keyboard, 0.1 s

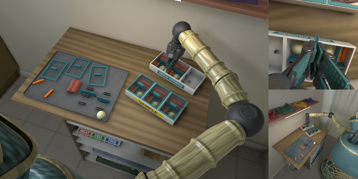R 249 834 768, -2 100 -1, -69 -1 72, 2. Base. Camera 954, 4 82 58, 100 -5 0

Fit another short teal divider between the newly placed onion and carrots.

> d8 f6 w4 q2 x2
